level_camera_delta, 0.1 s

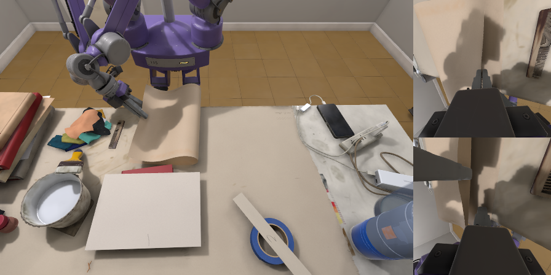R -234 613 559, 71 70 -2, -70 71 2, 0. L -222 572 482, 50 87 -1, -87 50 2, 2. Camera 629, 1 83 56, 100 -1 0

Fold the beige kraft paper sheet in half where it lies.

R500503500500500501501 L500500500500500500498
